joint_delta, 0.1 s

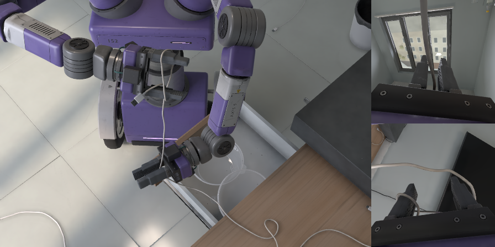R joints 31 63 80 96 -6 22 -13, 510 122 541, 17 99 -5, -57 14 81, 66. L joints 8 65 -3 85 -77 -66 5, 624 19 261, 52 -85 0, 82 50 27, 22. Torso joints 172. Camera 1111 191 1410, -49 -5 -87, -6 100 -3

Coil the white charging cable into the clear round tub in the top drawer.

R501499500502499499504501 L500501500499500500500500
